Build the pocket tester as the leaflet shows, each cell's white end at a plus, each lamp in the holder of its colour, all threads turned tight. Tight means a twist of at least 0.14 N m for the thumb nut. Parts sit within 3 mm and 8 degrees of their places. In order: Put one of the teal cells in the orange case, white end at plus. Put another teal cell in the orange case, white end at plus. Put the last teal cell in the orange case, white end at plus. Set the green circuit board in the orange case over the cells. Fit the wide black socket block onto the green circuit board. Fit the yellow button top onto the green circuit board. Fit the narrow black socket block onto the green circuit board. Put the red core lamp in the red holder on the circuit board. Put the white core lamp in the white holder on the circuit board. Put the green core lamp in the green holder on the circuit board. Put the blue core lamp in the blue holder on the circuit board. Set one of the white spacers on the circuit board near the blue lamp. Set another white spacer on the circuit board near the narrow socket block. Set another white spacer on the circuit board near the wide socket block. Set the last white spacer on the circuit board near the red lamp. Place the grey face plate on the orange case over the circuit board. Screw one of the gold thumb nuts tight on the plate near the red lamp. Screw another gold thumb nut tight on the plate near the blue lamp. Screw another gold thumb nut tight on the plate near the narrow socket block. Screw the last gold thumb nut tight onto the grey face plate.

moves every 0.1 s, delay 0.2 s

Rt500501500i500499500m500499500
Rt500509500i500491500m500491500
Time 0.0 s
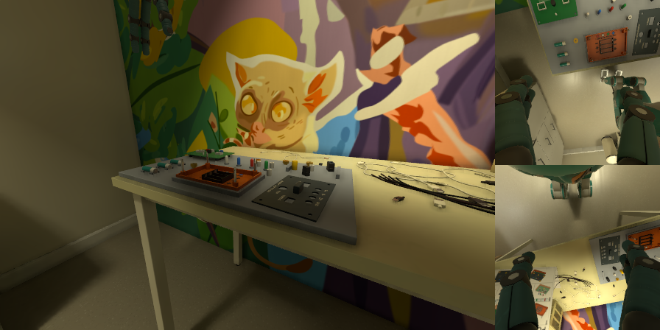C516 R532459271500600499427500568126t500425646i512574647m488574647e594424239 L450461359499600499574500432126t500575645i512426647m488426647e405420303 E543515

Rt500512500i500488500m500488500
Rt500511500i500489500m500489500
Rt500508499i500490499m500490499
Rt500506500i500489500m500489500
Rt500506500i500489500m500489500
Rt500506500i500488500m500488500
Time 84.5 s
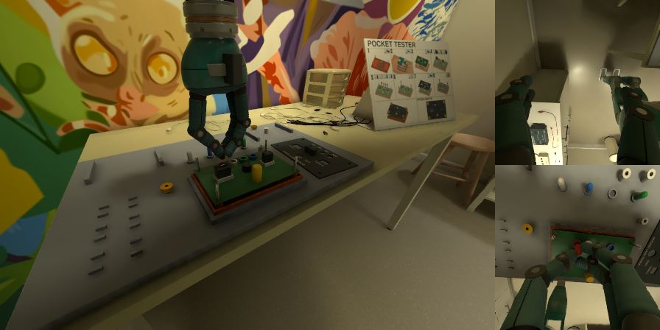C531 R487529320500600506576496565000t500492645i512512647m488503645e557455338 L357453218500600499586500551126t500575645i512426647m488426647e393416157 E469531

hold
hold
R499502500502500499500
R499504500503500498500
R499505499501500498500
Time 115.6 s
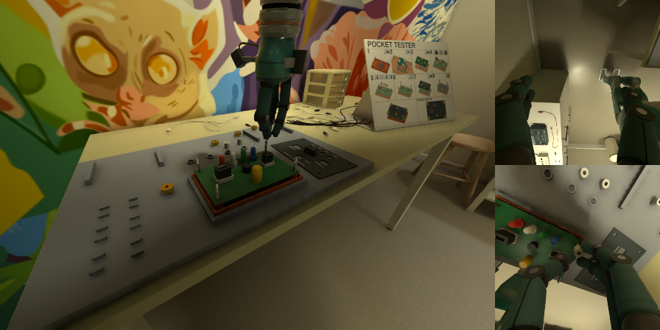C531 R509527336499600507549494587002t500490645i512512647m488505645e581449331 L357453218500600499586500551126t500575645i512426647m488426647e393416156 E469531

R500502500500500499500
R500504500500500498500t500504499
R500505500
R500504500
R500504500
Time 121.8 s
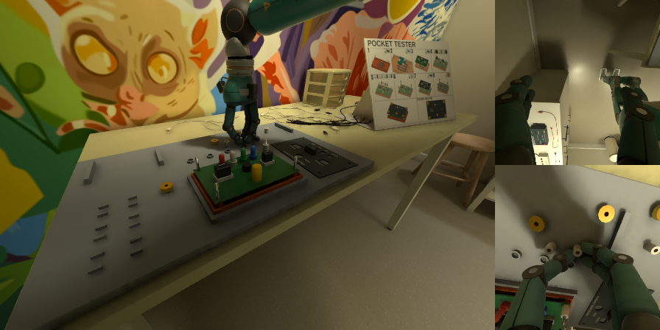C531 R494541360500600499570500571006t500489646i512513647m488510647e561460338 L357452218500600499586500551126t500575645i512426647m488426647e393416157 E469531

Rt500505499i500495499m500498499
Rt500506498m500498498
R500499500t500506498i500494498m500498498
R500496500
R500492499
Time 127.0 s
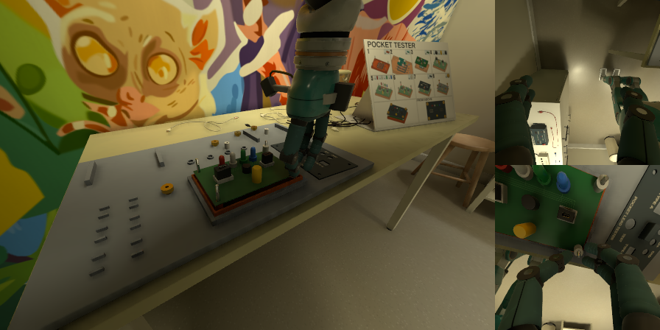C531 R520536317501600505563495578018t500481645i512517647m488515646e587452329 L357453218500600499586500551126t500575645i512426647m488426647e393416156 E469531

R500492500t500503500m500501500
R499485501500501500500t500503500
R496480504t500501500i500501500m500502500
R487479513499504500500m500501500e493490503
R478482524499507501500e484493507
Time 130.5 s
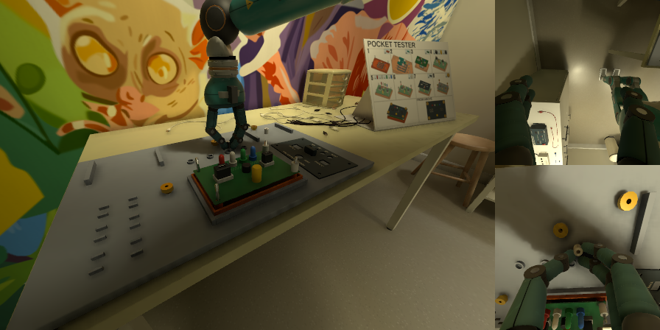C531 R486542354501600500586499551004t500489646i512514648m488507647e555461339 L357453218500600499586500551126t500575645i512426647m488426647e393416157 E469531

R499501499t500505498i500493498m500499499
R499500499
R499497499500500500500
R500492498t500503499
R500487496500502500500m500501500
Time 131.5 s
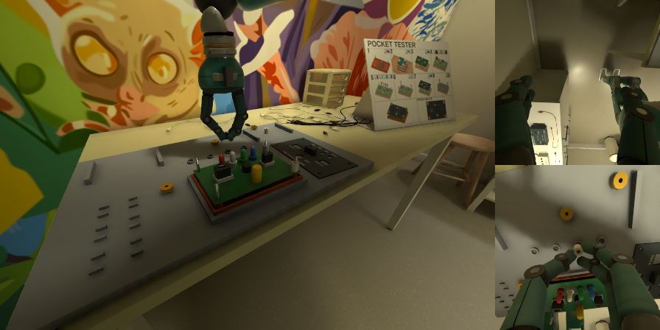C531 R486530343502600500595498532002t500490646i512513648m488506646e557455338 L357453218500600499586500551126t500575645i512426647m488426647e393416157 E469531

R500487451501530498500e491490500
R500492450501530498500e488493501
R501495450500530498500e485497501
R500498452500530498500m500499500e481499501
R500500456501528498500t500505498
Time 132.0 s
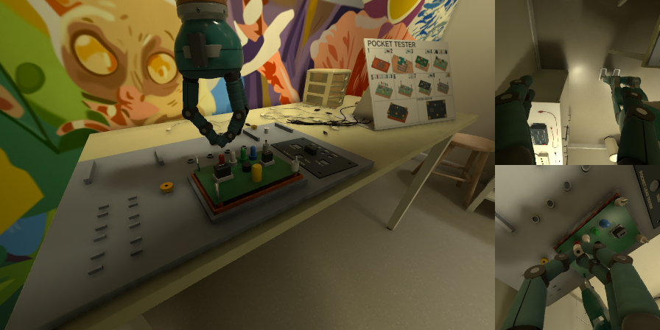C531 R486524316505600500597495477002t500490646i512513648m488506646e553451338 L357453218501600499586500551126t500575645i512426647m488426647e393416157 E469531

R501504465501521499500
R500506477501514499500
R500506487500509499500t500503499
R500505493m500501500
R500503497499501500500
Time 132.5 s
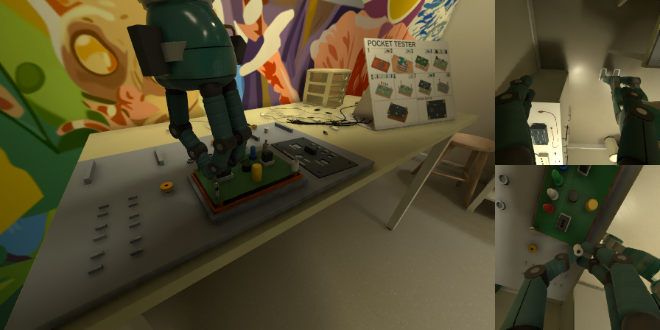C531 R486525300508600501584494446001t500491646i512513648m488505646e544452339 L357452218500600499586500551126t500575645i512426647m488426647e393416157 E469531

hold
hold
R499503500500500498500
R498505499501500496500
R498505499
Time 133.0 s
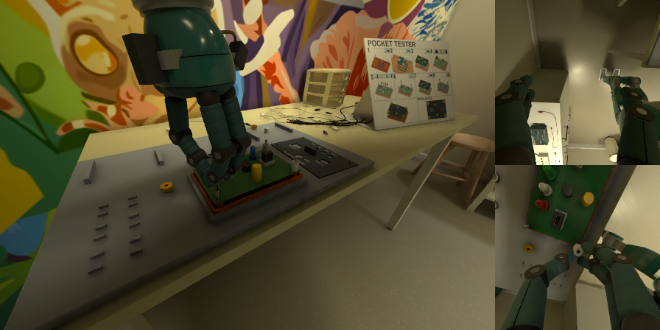C531 R486527299509600500583493444002t500490646i512513648m488506646e542454339 L357452218500600499586500551126t500575645i512426647m488426647e393416157 E469531

R499503500500500499500
R500504500
R500504500
R500504500
R500504500
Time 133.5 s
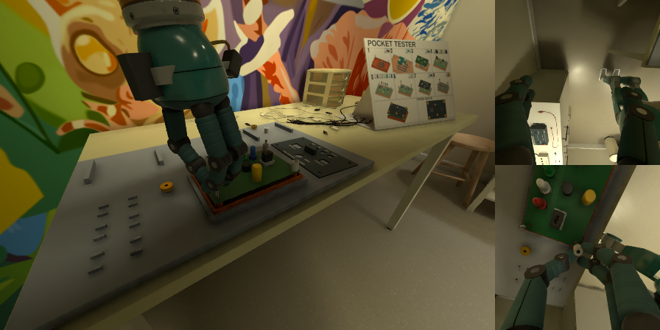C531 R486529299512599500582490444002t500490646i512513648m488506646e540455338 L357452218500600499586500551126t500575645i512426647m488426647e393416157 E469531

hold
hold
hold
R500502500
R500504500
R500507500
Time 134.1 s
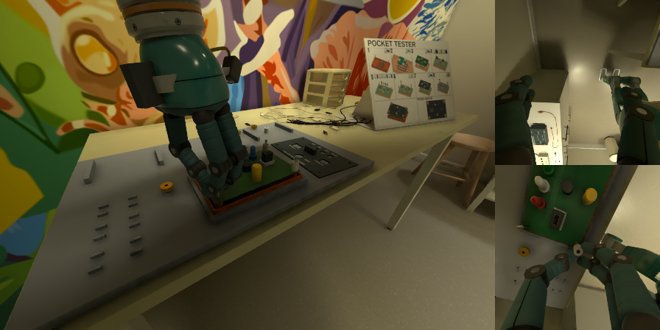C531 R486530299512599500582491444002t500490646i512513648m488506646e540456338 L357452218500600499586500551126t500575645i512426647m488426647e393416157 E469531

R500508500
R500508500
R500507500
R500506500
R500504500t500503499i500496498
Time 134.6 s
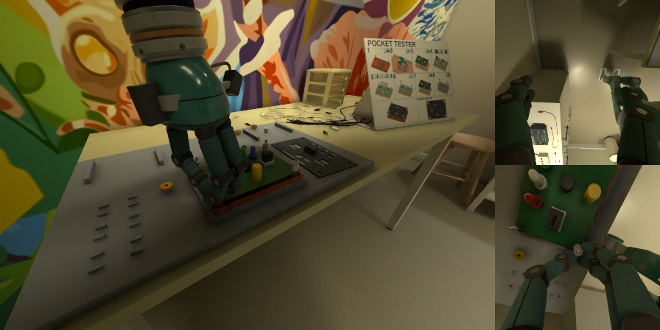C531 R486534299512599500582490444002t500490646i512513648m488506646e539458338 L357452218500600499586500551126t500575645i512426647m488426647e393416157 E469531

R500502500t500501500i500498500
Rt500499500i500501500m500501500
Rt500497500i500502500m500503500
Rt500495500i500503499m500504500
Rt500494500i500504499m500505500
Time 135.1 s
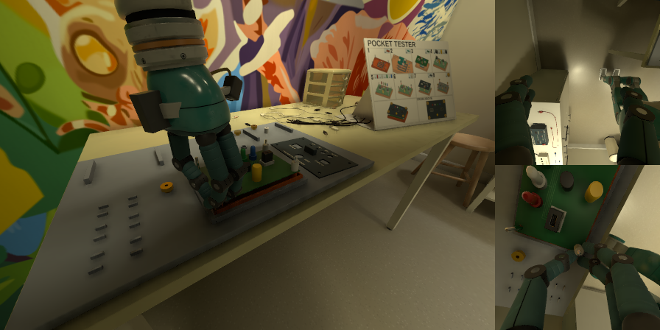C531 R486535299512599501582491444003t500491645i512515648m488507646e539459338 L357452218500600499586500551126t500575645i512426647m488426647e393416157 E469531

Rt500490501i500504499m500507500
Rt500490502i500500499m500506501
Rt500492501
Rt500499500i500498500
R500499500
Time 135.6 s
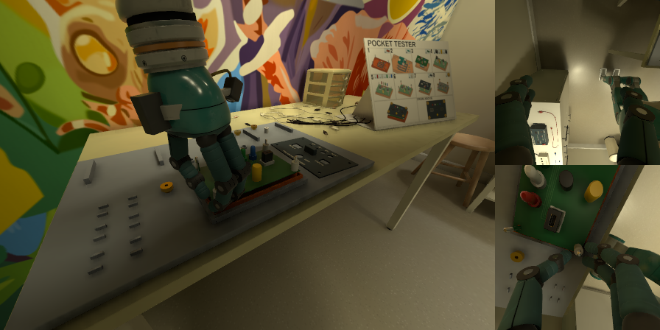C531 R486535299512599500582491444018t500481646i512518647m488514646e539459338 L357452218501600499586500551126t500575645i512426647m488426647e393416157 E469531

R500496500t500503500m500501500
R500491500t500502500
R500483500e501486500
R500477501t500499500i500501500m500502500
R502479506500502500500
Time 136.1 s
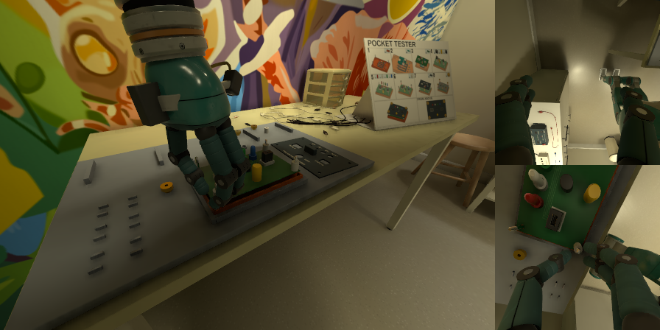C531 R486531299512599500582491444017t500482646i512517647m488516646e540456338 L357452218500600499586500551126t500575645i512426647m488426647e393416157 E469531

R505485515500504500500m500501500
R509490531501509501500
R514494546501513502500
R517498554501515502500
R517500557501515502500
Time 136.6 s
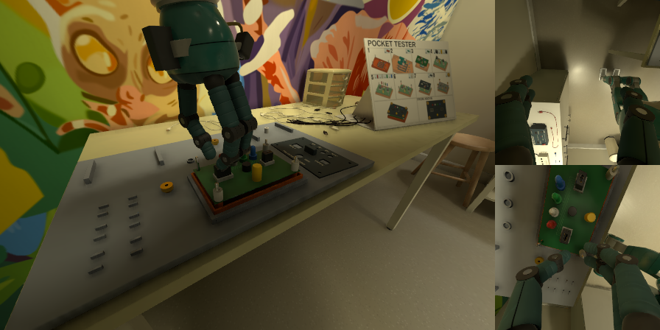C531 R490523312510599500575492434019t500481646i512518647m488517647e552451339 L357452218501600499586500551126t500575645i512426647m488426647e393416157 E469531

R517502558501515502500e530496495
R517504558501516502500
R518506557502516502500
R518508556502516502500
R517508557501516502500
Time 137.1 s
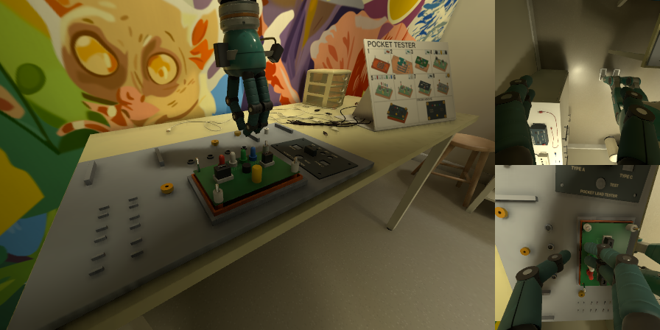C531 R498525340507600499554495416019t500481646i512518647m488517647e566450336 L357453218500600499586500551126t500575645i512426647m488426647e393416156 E469531

R516510556501515503500
R516513554501514503500
R515515550501514502500
R511515537501511502500
R507514523501506501500
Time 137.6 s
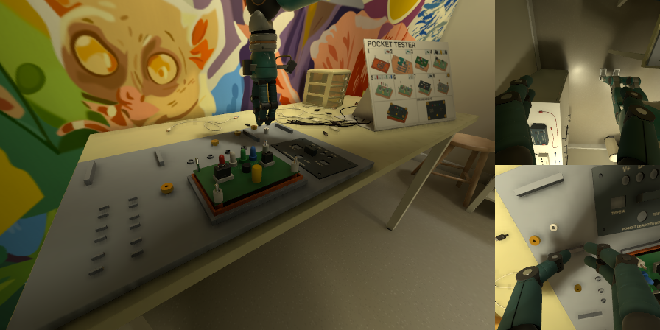C531 R508531371502600498528498404019t500481646i512518647m488517647e570454336 L357453218500600499586500551126t500575645i512426647m488426647e393416157 E469531

R503511513501503500500
R501509505
hold
hold
hold
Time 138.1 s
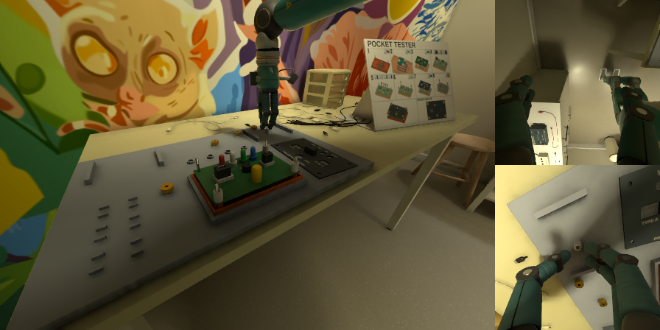C531 R511537380501600499519499402019t500481646i512518647m488517647e567459337 L357453218500600499586500551126t500575645i512426647m488426647e393416157 E469531

R499502500
R499504500
R499506500500500501500
R500507500
R500507500e499498500
R500506500e499499500
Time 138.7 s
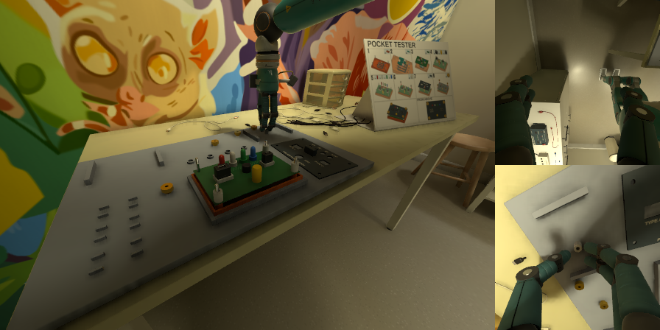C531 R511539380500600499519499402019t500481646i512518647m488517647e567460337 L357453218500600499586500551126t500575645i512426647m488426647e393416157 E469531

R500503500
R500502500t500505500i500495500m500496500
Rm500495500
R500501500t500505500i500495500m500495500
Rt500506500i500494500m500495500
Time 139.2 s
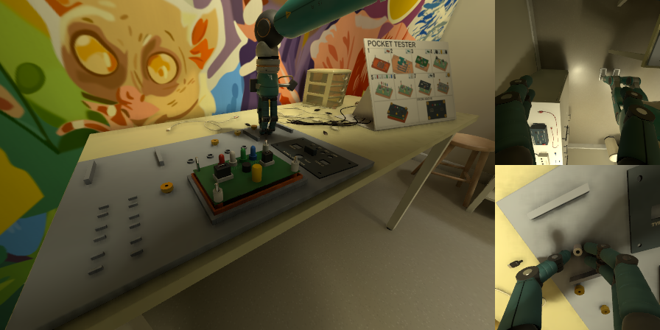C531 R511541380500600499519499402018t500482646i512517647m488517647e567460337 L357452218500600499586500551126t500575645i512426647m488426647e393416157 E469531

Rt500505500i500495500m500495500
R500500500t500506500i500494500m500495500
Rt500500499i500499499m500495500
Rt500499499m500495500
Rt500505498i500494498m500499499
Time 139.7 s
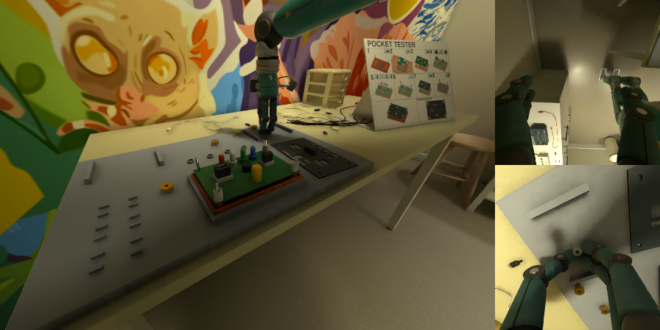C531 R512546379500600499519499402004t500489646i512512648m488509647e568465335 L358458216500600499586500551126t500575645i512426647m488426647e395421155 E469531

Rt500508498i500493498m500499499
Rm500500499
R500499500
R500497500t500505498
R499492499501501500500
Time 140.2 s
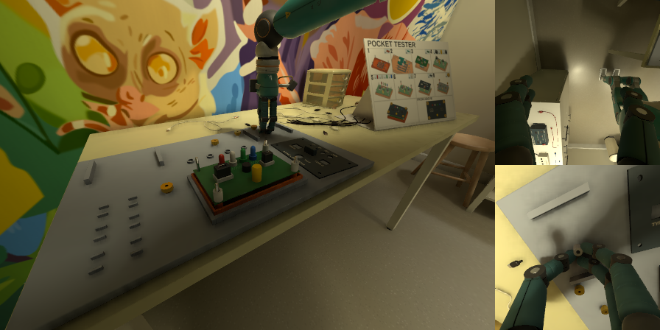C531 R511541380500600499519499402001t500490646i512512648m488506646e567460337 L357453218500600499586500551126t500575645i512426647m488426647e393416157 E469531

R498488496500502500500
R494483489499504500500
R489479481499506500500
R482478469499510499500
R476480459499513499500
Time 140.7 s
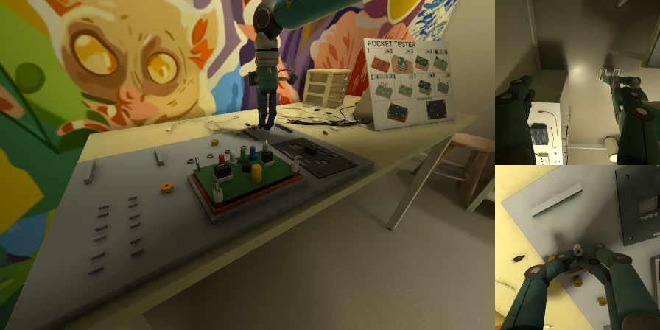C531 R509535377500600499514499401001t500491646i512513648m488506646e568456336 L357453218500600499586500551126t500575645i512426647m488426647e393416157 E469531

R473483455498515500500
R473487454497516500500
R472491453498516499500e486492502
R472493452498516499500
R472495452498516499500
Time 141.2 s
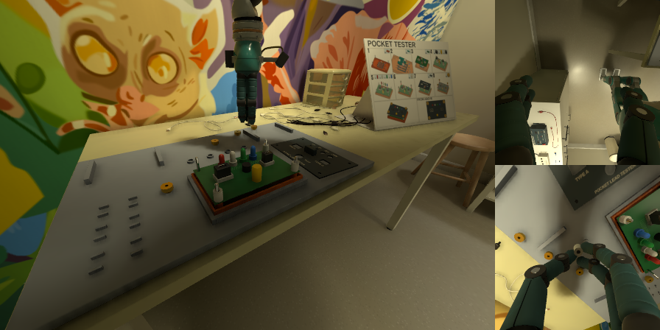C531 R495525354500600497488497401001t500491646i512513648m488506646e564451337 L357453218500600499586500551126t500575645i512426647m488426647e393416157 E469531

R472498452497515499500
R473500455498515499500
R476502459498514500500
R482504469498511500500
R488505480499507500500
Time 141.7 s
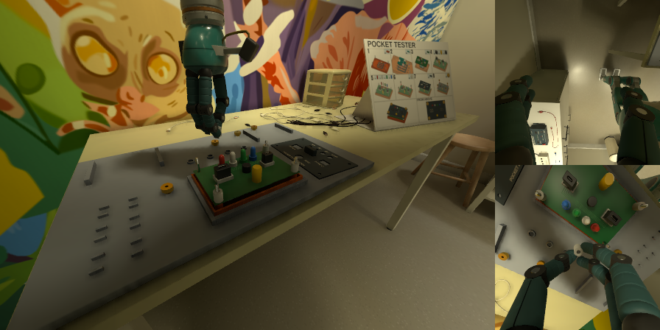C531 R481524330502600494462495407001t500491646i512513648m488506646e553451338 L357453218500600499586500551126t500575645i512426647m488426647e393416157 E469531

R493505489499504500500
R497505494
hold
hold
hold
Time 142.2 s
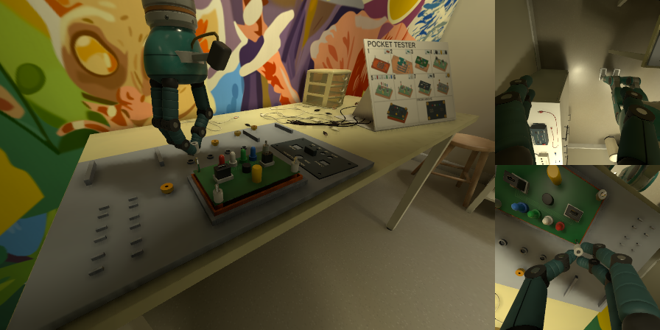C531 R475526320501600492451494413001t500491646i512513648m488506646e546454339 L357453218500600499586500551126t500575645i512426647m488426647e393416157 E469531

R500503501499500500500e499498500
R500505501
R500504501
R500503500
R500504500
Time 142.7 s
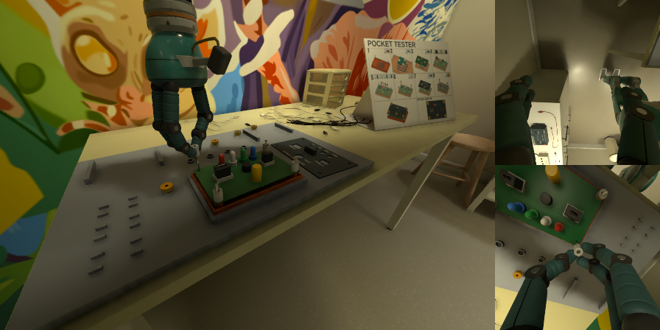C531 R475527320501600491451493413001t500491646i512513648m488506646e546453339 L357453218501600499586500551126t500575645i512426647m488426647e393416157 E469531

R500504500
R500504500
R500504500
hold
hold
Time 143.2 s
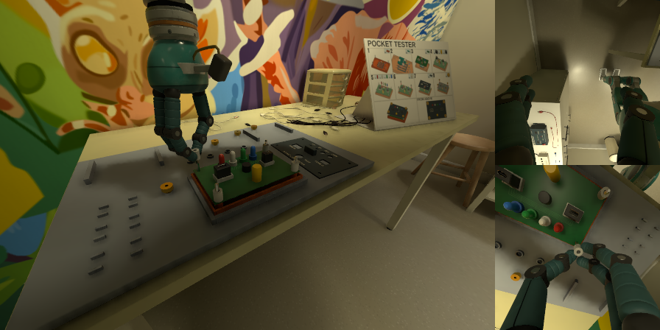C531 R475530320501600491451493413001t500491646i512513648m488506646e545454339 L357453218500600499586500551126t500575645i512426647m488426647e393416157 E469531

hold
R500502500
R500504500
R500506500
R500508500
R500508500
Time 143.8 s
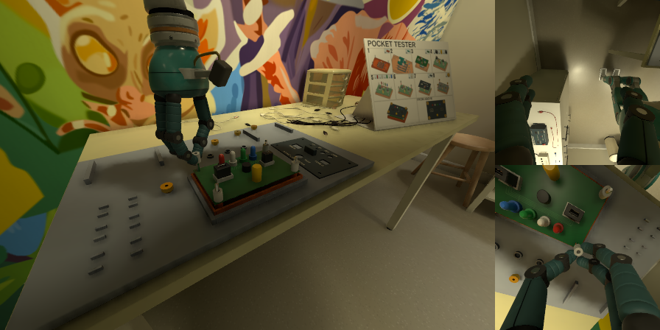C531 R475531320501600491451493413001t500491646i512513648m488506646e545455339 L357453218500600499586500551126t500575645i512426647m488426647e393416157 E469531

R500507500
R500506500
R500504500t500503499i500494498
Rt500501500i500498500
Rt500499500i500501500m500501500
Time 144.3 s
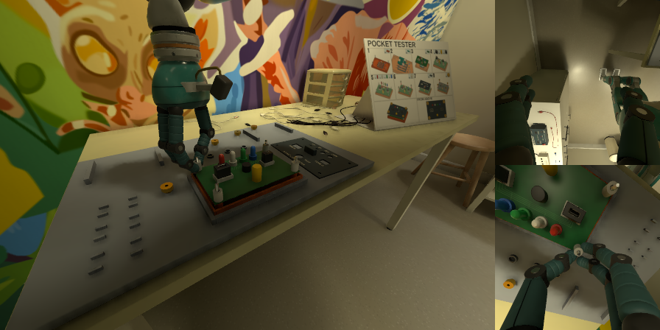C531 R475535320501600491451493413001t500491646i512513648m488506646e545457339 L357453218500600499586500551126t500575645i512426647m488426647e393416157 E469531

Rt500498500i500502500m500503500
Rt500496500i500503499m500504500
Rt500495500i500504499m500505500
Rt500492500i500505499m500508501
Rt500495500i500501500
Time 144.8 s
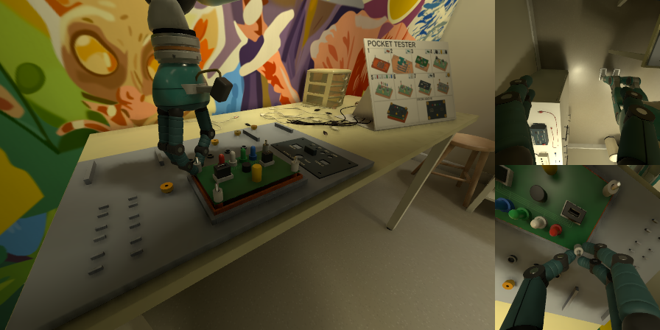C531 R475535320501600491451493413007t500488646i512515648m488508645e545457339 L357453218500600499586500551126t500575645i512426647m488426647e393416157 E469531

Ri500499500m500505501
hold
Ri500499499
R500496500m500501500
R500492500
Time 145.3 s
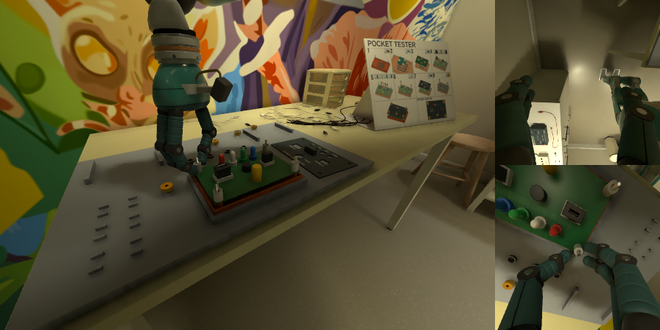C531 R475535320501600491451493413017t500482646i512517647m488516647e545457339 L357453218500600499586500551126t500575645i512426647m488426647e393416157 E469531

R500484500
R501479500t500498499i500502500m500503500
R504480502500501500500
R510483504500503500500t500498500i500502500
R524488510500507499500
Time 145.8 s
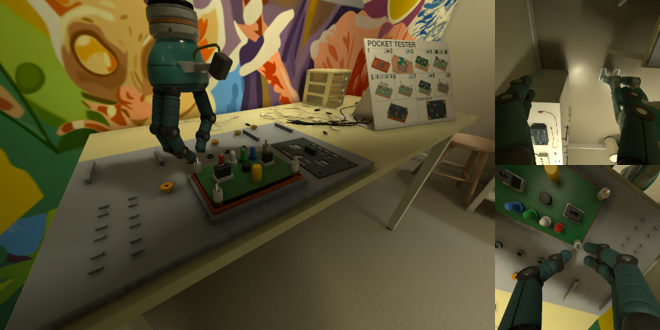C531 R475527320501600492451493413020t500481645i512518646m488518647e547453339 L357453218500600499586500551126t500575645i512426647m488426647e393416157 E469531

R538493516501511499500
R547498520502514499500
R551501522502515499500e550491490
R552504523501516499500e549491486
R552506522502516499500e547493483
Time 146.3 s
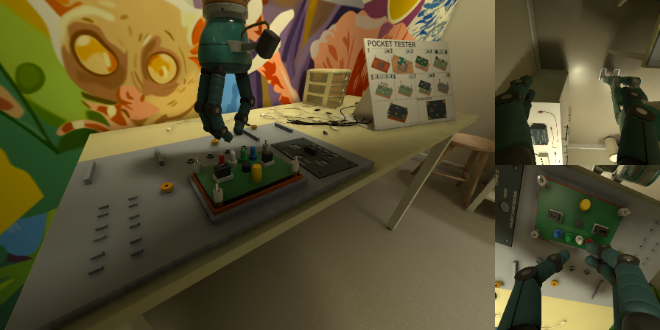C531 R493523328500600494435496424022t500480646i512519646m488519647e563450337 L357453218501600499586500552126t500575645i512426647m488426647e393416157 E469531

R551508522502515499500e544493481
R551512521502515499500
R548514522502514499500
R543516519502512499500
R531515514502509500500
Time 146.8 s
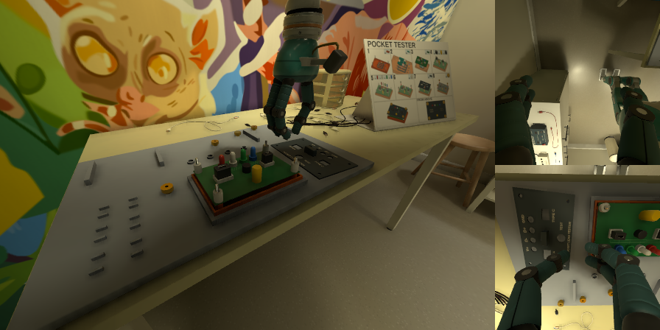C531 R525529341501600497415499448022t500480646i512519646m488519647e592446325 L357453218501600499586500551126t500575645i512426647m488426647e393416157 E469531

R519514508501506500500
R510511504
R504508502501501500500
hold
hold
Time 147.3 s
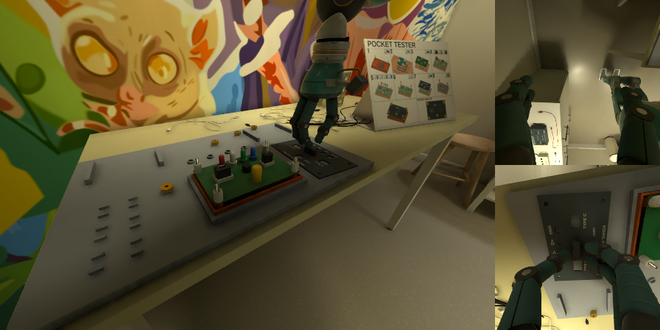C531 R535536345500600499410500457022t500480646i512519646m488519647e598446321 L357453218501600499586500551126t500575645i512426647m488426647e393416157 E469531

hold
R500502500
R500505500
R500507500
R500508500500500499500
R500508500
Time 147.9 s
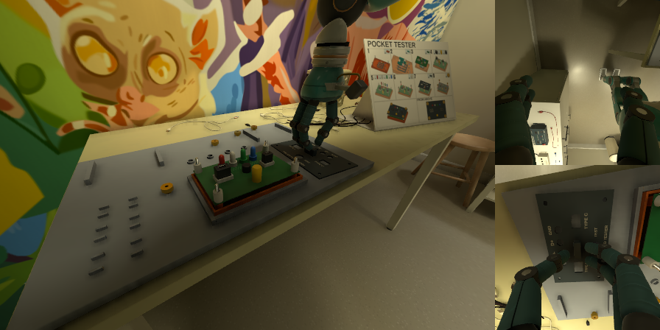C531 R535537345500600500410500457022t500480646i512519646m488519647e597446321 L357453218500600499586500551126t500575645i512426647m488426647e393416157 E469531

R500506500
R500504500
R500503500t500505500i500496500m500496500
Rt500506500i500495500m500495500
Rt500506500m500495500
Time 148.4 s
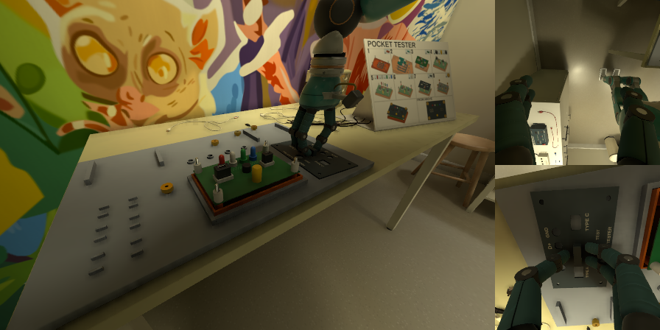C531 R535540345501600500410501457022t500480646i512519646m488519647e596448323 L357453218500600499586500551126t500575645i512426647m488426647e393416157 E469531

Rt500506500i500495500m500495500
Rt500506500i500495500m500495500
Rt500501500i500495500m500495500
Rt500504498i500498499m500497499
Rt500510495i500493497m500493497
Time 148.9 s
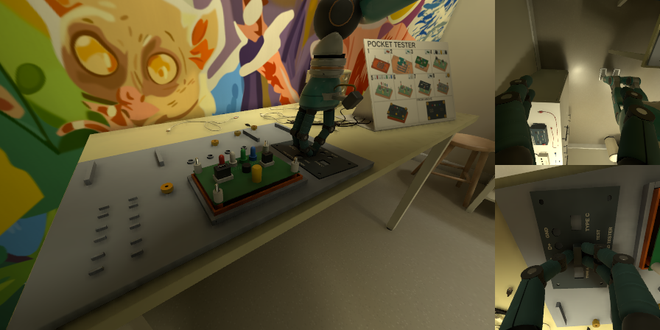C531 R535541345501600500410501457009t500487646i512513647m488513647e596448323 L357453218500600499586500551126t500575645i512426647m488426647e393416157 E469531

Rt500517492i500490495m500489495
Rt500517492i500489495m500489495
R500500500t500517492i500489495m500488495
R500498500
R500495500
R500492500
R499488499500498500500
R494479496500493500500
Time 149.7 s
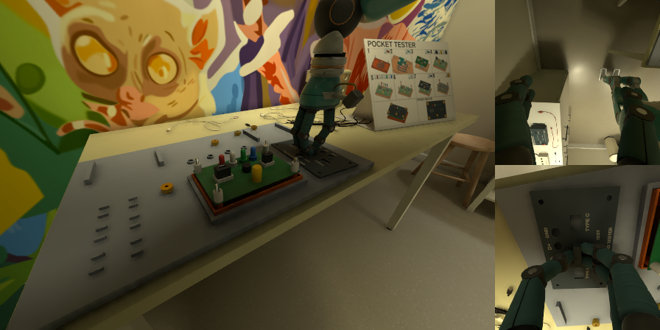C531 R535539345501600500410501457007t500488645i512512646m488512646e597447322 L357453218500600499586500551126t500575645i512426647m488426647e393416157 E469531

R489472492500487500500
R483472487500478500500
R476474483500469500500e488493506
R472480480499464500500
R471486479499463499500
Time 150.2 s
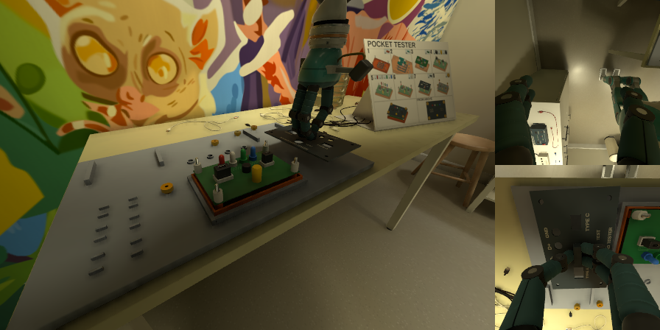C531 R529527341501600500425501434007t500488645i512512646m488512646e595444322 L357453218500600499586500551126t500575645i512426647m488426647e393416157 E469531

R470492478500462499500
R470495478500462500500
R470498479499462500500
R470501479499462500500e470503515
R471504480500463500500
